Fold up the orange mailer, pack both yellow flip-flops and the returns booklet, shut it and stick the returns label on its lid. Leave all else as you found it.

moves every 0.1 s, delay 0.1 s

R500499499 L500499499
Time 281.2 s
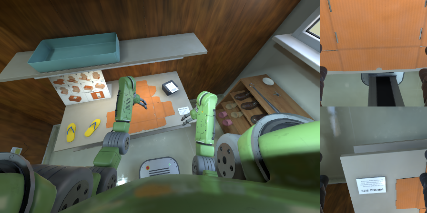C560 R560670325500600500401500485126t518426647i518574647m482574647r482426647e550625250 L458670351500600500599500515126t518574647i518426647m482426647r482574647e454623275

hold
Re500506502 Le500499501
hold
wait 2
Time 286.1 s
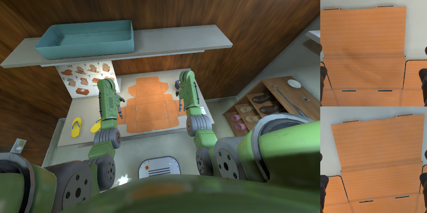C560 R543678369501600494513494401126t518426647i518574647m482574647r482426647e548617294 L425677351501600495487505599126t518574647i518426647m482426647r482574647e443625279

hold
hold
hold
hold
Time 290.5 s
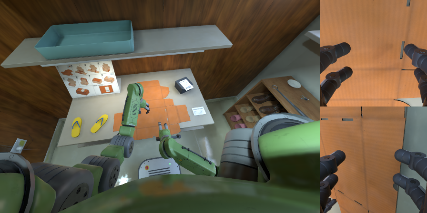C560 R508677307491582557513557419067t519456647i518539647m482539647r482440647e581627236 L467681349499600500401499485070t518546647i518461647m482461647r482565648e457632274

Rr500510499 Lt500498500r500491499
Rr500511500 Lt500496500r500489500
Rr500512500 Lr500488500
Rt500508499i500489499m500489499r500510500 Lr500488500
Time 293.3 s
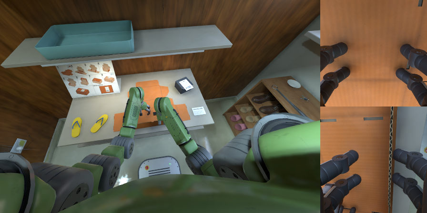C560 R504674334497598517515517403042t519474646i518531648m482532648r482474647e547629258 L467689350500600501401500484067t519541646i518459647m482459646r482540646e457634273

R497507519i500491498m500490498
R497507515m500490498
R498505509i500494499m500491498
Ri500495499 Lr500502501
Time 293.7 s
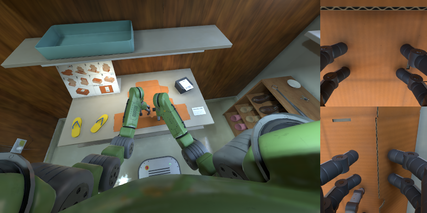C559 R502677341497599517515517403036t519474646i518525646m482527647r482474647e543629265 L467689350501600501401501484067t519541646i518459647m482459646r482540646e457634273

hold
R500501500
R500501499t500502500i500498500m500496499r500502500
R501496491t500505500i500501500m500499500r500505500
R503491482m500501500 Lr500503501
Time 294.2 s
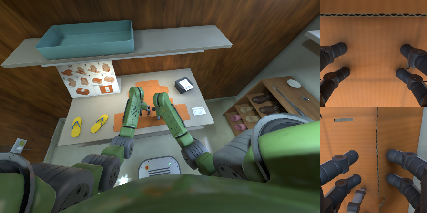C559 R502677341497598517515517403034t519474646i518524646m482525646r482474647e543629266 L467689350500600501401501484067t519541646i518459647m482459646r482540646e457634274

R503491476t500505500i500502501r500505500 Li500500501
R504495473t500505500r500505500
R503498473t500505500r500505500
R503501474498500499500t500505500m500501500r500505500 Lr500503501
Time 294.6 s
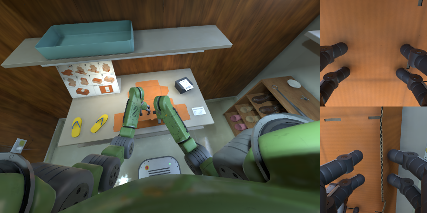C559 R504673331497598518515518403029t519481646i518526647m482527646r482481647e547629256 L467689350500600501401500484067t519541646i518459647m482459646r482541647e457634273

R503503477494500499500t500505500r500505500
R502505480491500498500t500505500r500505500
R502507482489500498500t500505500r500505500
R502507484489500498500t500505500r500505500
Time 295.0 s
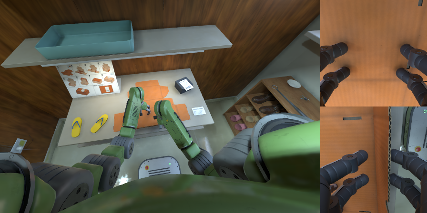C559 R505675323498599511515511402024t519487646i518526647m482527646r482486647e549628254 L467689350500600501401500484066t519541646i518459647m482459646r482541647e457634273

R501504489493500499500t500505500r500505500
R500501495497500500500t500505500r500505500
Rt500499500r500505500 Lr500504501
Rt500502499i500496499m500497500r500503499
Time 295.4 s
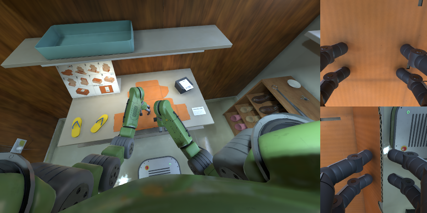C560 R506677318500600501515501401017t519493647i518526647m482527646r482492647e548627255 L467689350500600501401500484066t519541646i518459647m482459646r482541647e457634273

Rt500510495i500483495m500485496r500514493 Li500499500
Rt500519490i500470488m500472490r500525485
Rt500524485i500464481m500464482r500532476
Rt500518488i500469483m500471485r500529479
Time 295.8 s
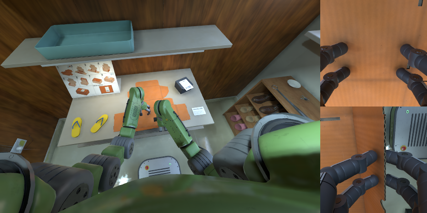C560 R506677318500600500515501401000t519500643i518516644m482518644r482500643e548627255 L467689350500600501401500484066t519541646i518459646m482459646r482541647e457634273

Rt500517490i500470484m500472486
Li500499501
Rt500516490
hold
hold
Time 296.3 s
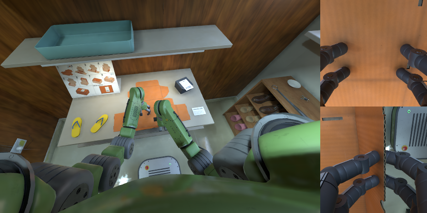C560 R506676318500600502515502401000t519501643i518515644m482516644r482500643e549627255 L467689350500600501401500485067t519541646i518459646m482459646r482541647e457634273

R500500501 L499480497
R500499505 L498455495499501500500
R499499507 L495445492499504498500r500500499
R499499508 L489455482497508496500i500501499r500498499
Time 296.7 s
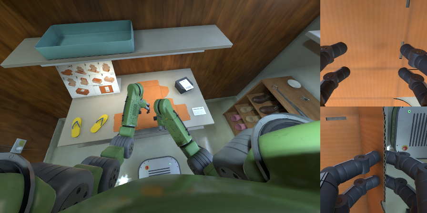C560 R506676320500600501515501401000t519502642i518515644m482516644r482502643e548627255 L467677348500600500401500486068t519541646i518458647m482459646r482544648e458633273

R499499508 L480470470495514492500r500497499
R499500507t500515491i500470483r500525481 L473485458493520489500
R500501504 L468495451492524488500
R500501501 L466499448492525487500
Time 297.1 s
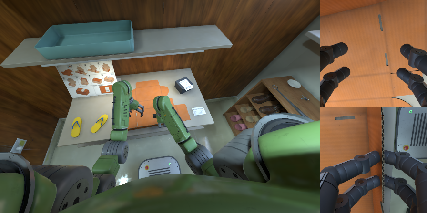C560 R505675323500600500515500401000t519502642i518514644m482516644r482503642e546626259 L456666331513599490402515513066t519541646i518459646m482459646r482541646e452625263

L467503449492525487500
L470507453493523489500
L478515465494517492500
L486524478496511495500
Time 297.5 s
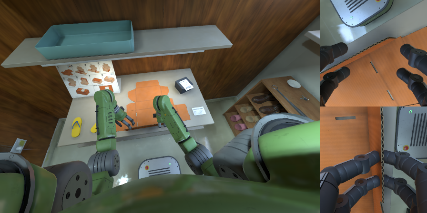C559 R505675324500600500515500401000t519502642i518514644m482515644r482503642e546626260 L444670312524594476414532540066t519541646i518459646m482459646r482541646e449616253

L492530490499506498500
L494529500503502500500
L490516509509500502500
R501502500 L486502516513500503500
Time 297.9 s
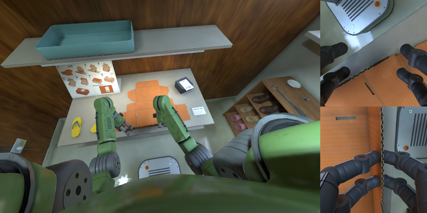C560 R505675324500600500515500401000t519502642i518514644m482515644r482503642e546626260 L441681311524595478417532546067t519541646i518459646m482459646r482541646e448624251

L487496523510500502500
L493496527
L501495529501499501500m500502500
L509495529
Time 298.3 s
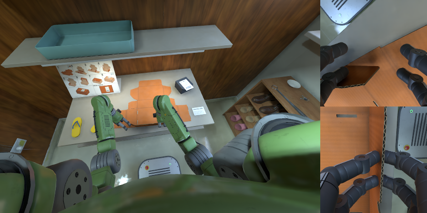C559 R505675324500600501515501401000t519502642i518515644m482513643r482500643e546626260 L437679321523596487417526549067t519541646i518459646m482457646r482541646e447626255

Rt500514491i500470483m500476487r500528480 L517496525m500503500
L523497519
L527498512
L530499507
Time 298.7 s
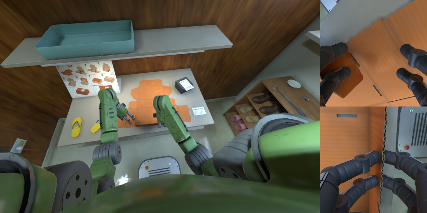C560 R505675324500600501515501401000t519502642i518515644m482514643r482501643e546626259 L444678331522597487416526548067t519541646i518459646m482461646r482541646e447625264

L531500500
L530501494m500499500
L527501490m500498500
L522501488
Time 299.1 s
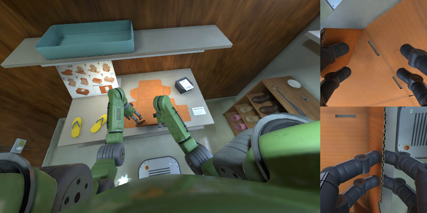C560 R505675324500600501515501401000t519502642i518515644m482514643r482501642e546626259 L458678330522597487416525548065t519541646i518461646m482460646r482541646e451627262

L512501491i500498501
Li500497501
Ri500470482m500474486r500525482 Li500496501
Li500495501
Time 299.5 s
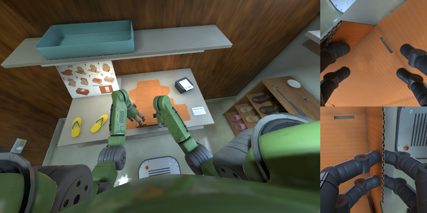C560 R505675324500600501515501401000t519502642i518515644m482515644r482502642e546626259 L461679329522597487416526548064t519541646i518462647m482459646r482541646e451628260

L500498499
L500482500500501500500i500494500
L497467503i500494500
L488466512500499498500
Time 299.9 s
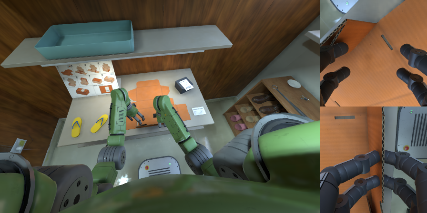C560 R505675324500600501515501401000t519502642i518515644m482515644r482502642e546626259 L461674329522597487417526549067t519541646i518459647m482459646r482541646e451627261

L478475521498497496500i500498500
Re500502500 L467486533497495494500i500502500e483472538
L459495541497493493500i500503500e476474545
R500500499 L456500544497491492500
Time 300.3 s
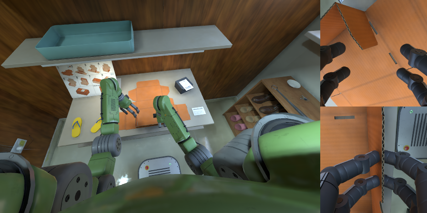C560 R505675324500600501515501401000t519502642i518514644m482515644r482502642e546627260 L448665342531594485416535542068t519541646i518457647m482459646r482541646e444615277

R500498499 L458503542497491493500
R500493499 L465507534498493495500
R500485499 L474515526499494496500
R501477498 L486523516500496498500
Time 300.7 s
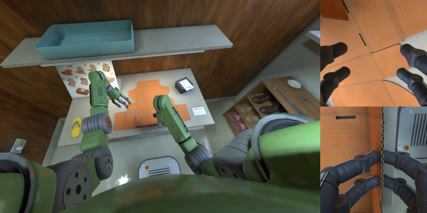C560 R505673323500600500515500401000t519502642i518514644m482515644r482502642e546627259 L435668355541590483416544532067t519541646i518458647m482459646r482541646e435609290

R501471498 L495528508501497499500
R501471498 L504530503
R500475499 L510527501
R500483499 L517520502
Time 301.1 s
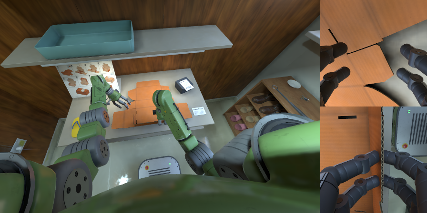C560 R505662323500600501515501401000t519502643i518514644m482515644r482502642e545622260 L433679359544589484416546529067t519541646i518459647m482459646r482541646e431608297

R501489500 L521512502
L525505503
R501500499 L526501502
R501514499 L517499501501500501500
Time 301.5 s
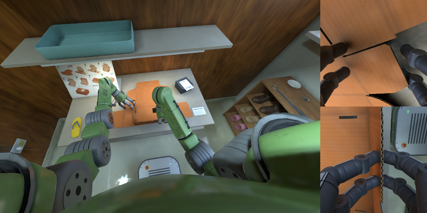C560 R505658323500600500515500401000t519502643i518514644m482515644r482502642e545619261 L442684361543589485416545529067t519541646i518459647m482459646r482542646e435611297

R500527499500500500500t500514492 L508499499
R499534499 L503499499r500497500
R499533499 L503499499500500501500
R500524499 L506492499r500496500
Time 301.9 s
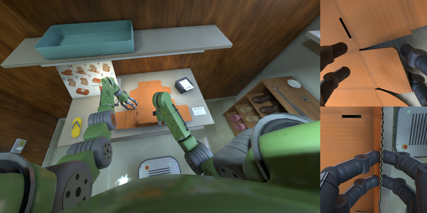C560 R505670323501600500515500401000t519502643i518514644m482514643r482501643e545624260 L445684361542590486415544529067t519541646i518459647m482459646r482543646e437612297

R501514499 L510485500501500502500
R501506499 L516480502502497504500r500495500
L521481503502493505500r500496501
L525485506501489506500
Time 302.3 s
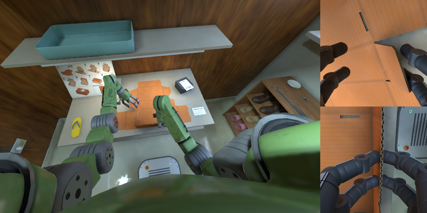C560 R505675324500600500515500401000t519502643i518514644m482514643r482501643e546628260 L451677363538592490411539525067t519541646i518459647m482459646r482541647e442615293

L527490508501486507500
L528495510501484508500
L529501510501482508500
L528506510501481508500r500497499
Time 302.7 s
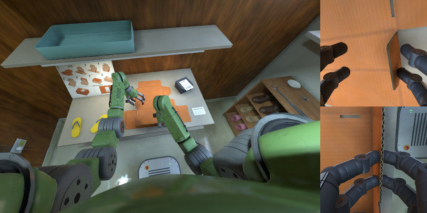C560 R505675324500600500515500401000t519502643i518515644m482514643r482501643e546628260 L461675367529596497405529507067t519541646i518459647m482459646r482541647e448617291

L526511510500483508500
L524516508500488507500
L521519505500493506500
L516521502500497505500r500499500
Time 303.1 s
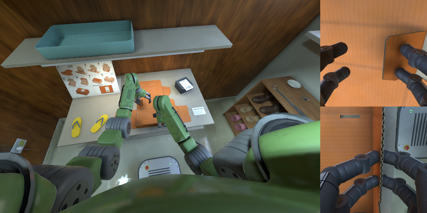C560 R505675324500600501515501401000t519502643i518515644m482514643r482501643e545628260 L472682371517599502403517485067t519541646i518459647m482459646r482539646e456618293

L511519501500499503500
L505512500r500501500
hold
L500504498
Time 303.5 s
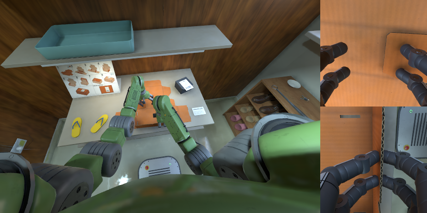C560 R505675324500600501515501401000t519502643i518514644m482514643r482501643e545628260 L475686372514599502402514484067t519541646i518459647m482459646r482540646e458618294

hold
L500501498
L499485498r500501501
L497467498
L493458497
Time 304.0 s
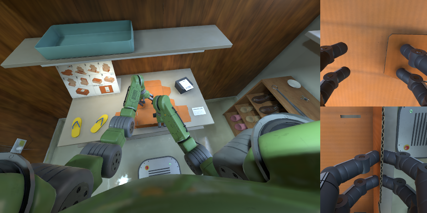C560 R505675324500600500515500401000t519502643i518515644m482514643r482501643e545628259 L475682371514599502402514484067t519541646i518459647m482459646r482541646e458618293

L488461492500501498500
Ri500469481m500476487r500527480 L477470486500501496500
L466479480500501495500
L456489473500501493500
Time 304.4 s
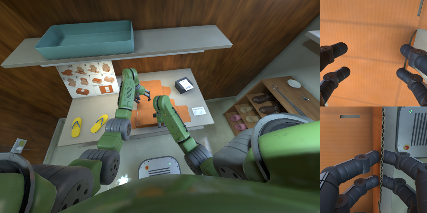C560 R505675324500600500515500401000t519502643i518515644m482514643r482501643e545628260 L468668367518598503403518485067t519541646i518459647m482459646r482541647e455617290

L449495469501501491500
L445499466501501490500
L444500465500501490500
L444500465500501490500
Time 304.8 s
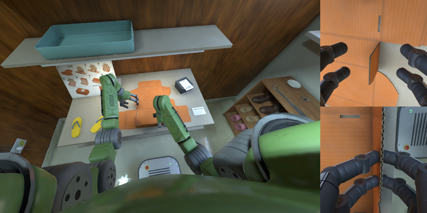C560 R505675324500600501515501401000t519502643i518514644m482514643r482501643e546628260 L444666353532595505406532487067t519541646i518459647m482459646r482541647e443623276

L445500466501501491500
R501501499 L446501466501501491500
R501499499 L449502468500501491500
R501491499 L458506473500501493500
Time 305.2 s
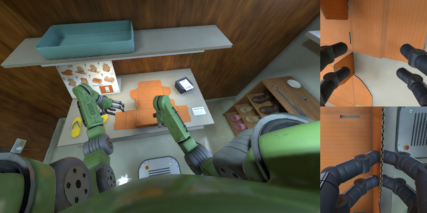C560 R505675324500600500515500401000t519502643i518514644m482514643r482501643e546628260 L425666340543590506411544488067t519541646i518459647m482459646r482541647e436623271

R501481499e499488502 L469511480500501495500e490498497
R501470499e499491501 L483517487e492503497
R501464499e498496504 L496521493500500499500e498507498
R500466499 L507520498
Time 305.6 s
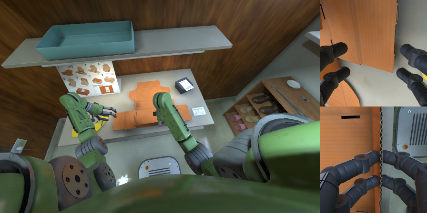C560 R506666323500600501515501401000t519501643i518514644m482514643r482502643e546625260 L414673333550587506414550489067t519541646i518459647m482459646r482541647e430622268

R500472500 L514514501
R501484500 L521508502
L525502501
R501505499 L525498501
